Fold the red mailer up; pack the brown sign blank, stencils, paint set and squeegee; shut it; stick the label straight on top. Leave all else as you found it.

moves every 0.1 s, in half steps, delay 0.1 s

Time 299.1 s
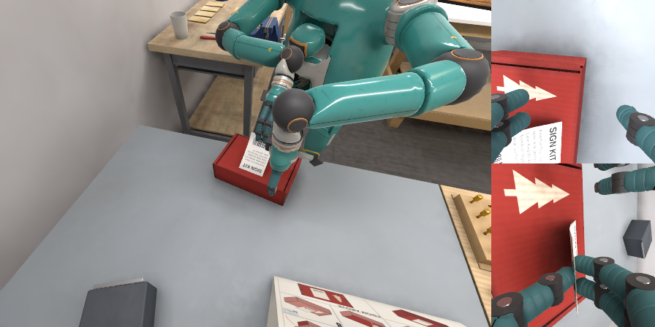C551 R519620372468567433471426439000t500494645i512508646m488508646e489586467 L524618338505599514457514411079t500549646i512453647m488453647e595552344

R506538513e502520512 L466514528
R506530509e503516508 L468516528
R503522506 L468516528
R501516506 L472518527
R500506502 L484508515
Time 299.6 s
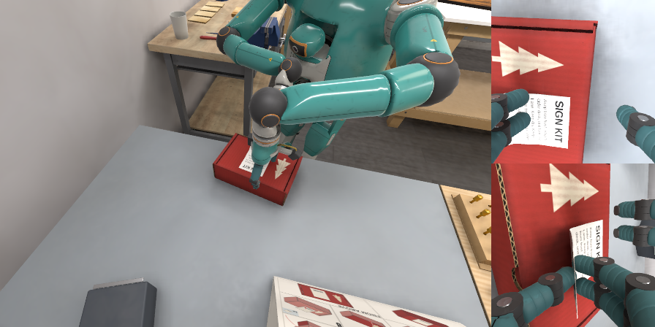C551 R520627374468567433471426439000t500494645i512508646m488508646e490590469 L516622345505599514457514411079t500549646i512453647m488453647e588555346

L497502505
L500500500
hold
L498502502
L491508510
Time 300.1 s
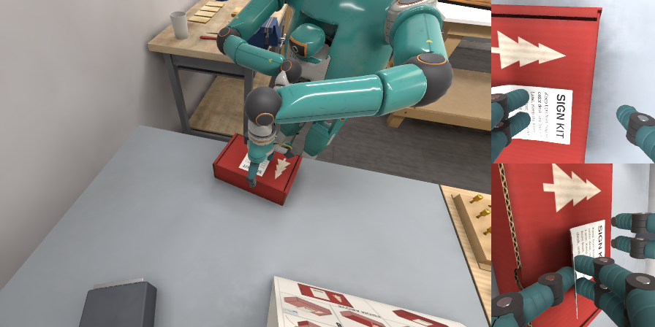C551 R520627375468567433471426439000t500494645i512508646m488508646e490590470 L514622347505599514457514411079t500549646i512453647m488453647e586555347

L483516517
L479518520
L481518519
L490518516
L499516508
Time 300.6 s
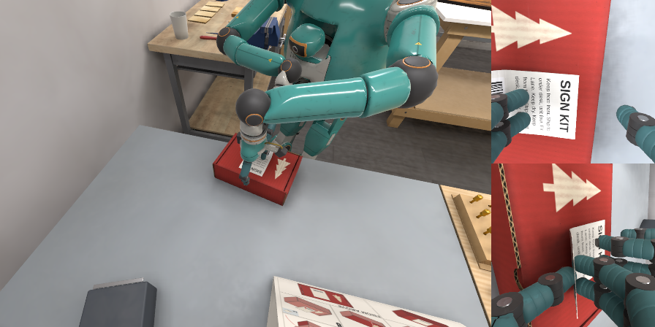C551 R520627375468567433471426439000t500494645i512508646m488508646e490590470 L510627352505599514457514411079t500549646i512453647m488453647e581558349

L501510504
hold
hold
hold
L500502500
L500506500
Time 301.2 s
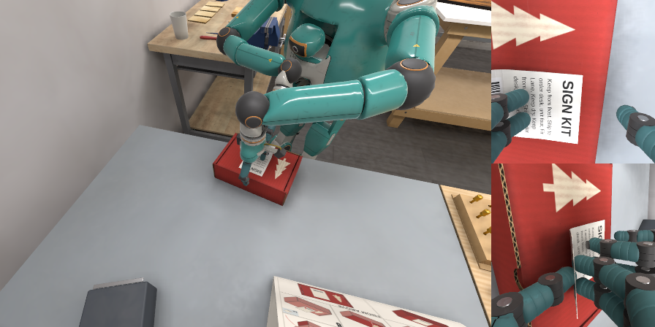C551 R520627374468567433471426439000t500494645i512508646m488508646e490590470 L510629352505599514457514411079t500549646i512453647m488453647e581559349

L500510500
L500510500
L500510500
L500500500
hold
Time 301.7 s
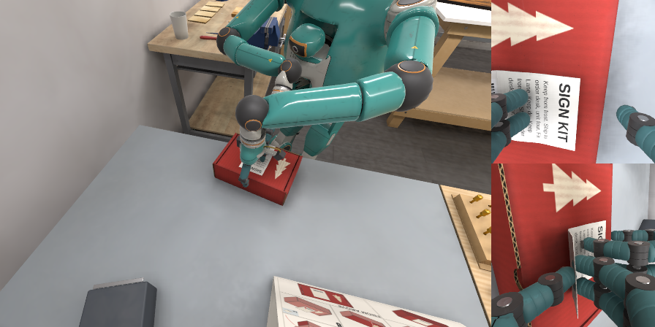C551 R520628374468567433471426439000t500494645i512507646m488508646e490590470 L510630352505599514457515411080t500549646i512452647m488453647e581560349

hold
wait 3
Li500501500
L500506498
L500512498
L502516500498500500500
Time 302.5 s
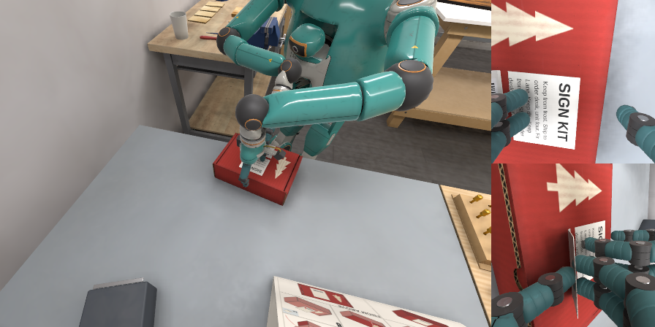C551 R520627374468567433471426439000t500494645i512507646m488508646e490590470 L510630352505599514457514411080t500548646i512451646m488452647e581560349

L502518500
L502520498i500503501
L502524498
L502524500i500505501m500503501
Lm500504501
